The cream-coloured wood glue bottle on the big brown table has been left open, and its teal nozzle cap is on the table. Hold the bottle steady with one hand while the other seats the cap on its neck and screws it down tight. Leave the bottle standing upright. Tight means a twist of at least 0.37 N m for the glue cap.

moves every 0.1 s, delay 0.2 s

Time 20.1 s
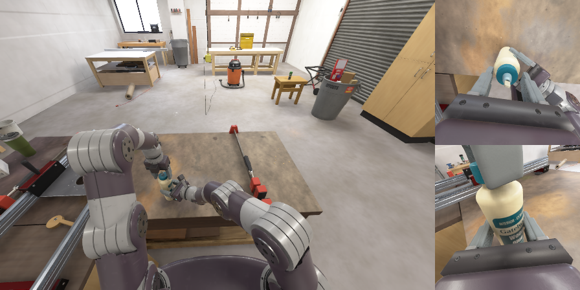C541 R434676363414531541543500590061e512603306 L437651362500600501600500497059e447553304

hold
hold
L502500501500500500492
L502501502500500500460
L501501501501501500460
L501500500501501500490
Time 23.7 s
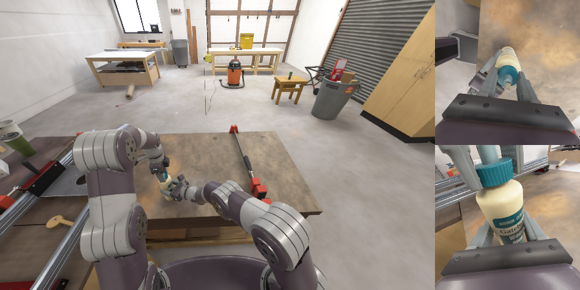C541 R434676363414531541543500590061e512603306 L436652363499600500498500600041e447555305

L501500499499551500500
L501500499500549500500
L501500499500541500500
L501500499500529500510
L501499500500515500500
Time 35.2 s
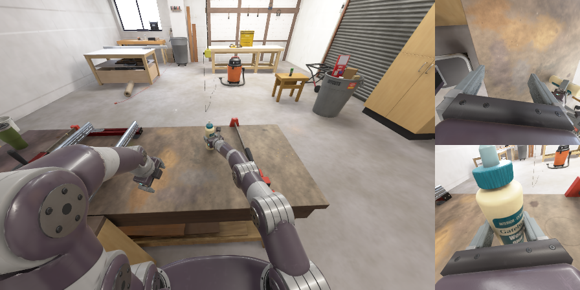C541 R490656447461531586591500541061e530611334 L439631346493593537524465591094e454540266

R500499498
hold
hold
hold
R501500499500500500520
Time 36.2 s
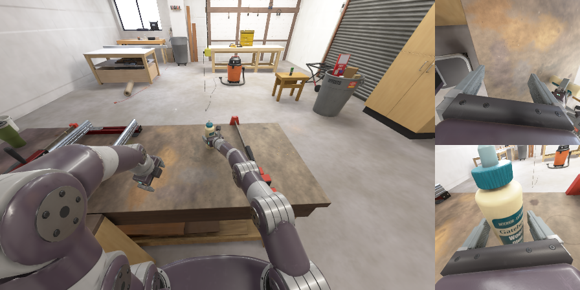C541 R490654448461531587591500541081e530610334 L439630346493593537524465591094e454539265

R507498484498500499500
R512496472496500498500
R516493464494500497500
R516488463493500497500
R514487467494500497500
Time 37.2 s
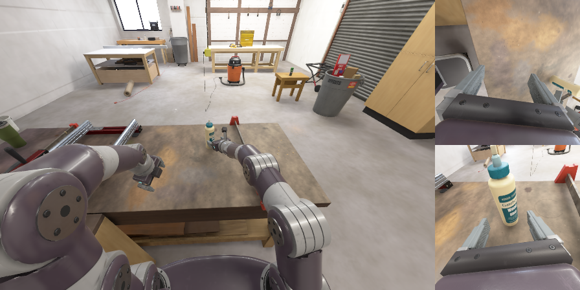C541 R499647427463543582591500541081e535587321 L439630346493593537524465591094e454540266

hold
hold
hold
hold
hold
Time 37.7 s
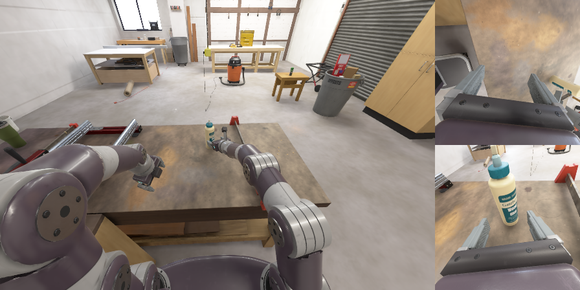C541 R499647427463544582591500541081e535586320 L439630346493593537524465591094e454540265

hold
hold
hold
hold
hold
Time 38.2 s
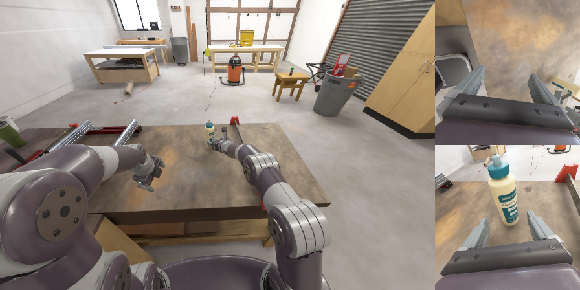C541 R499647427463544582591500541081e535586320 L439630346493593537524465591094e454540265

done
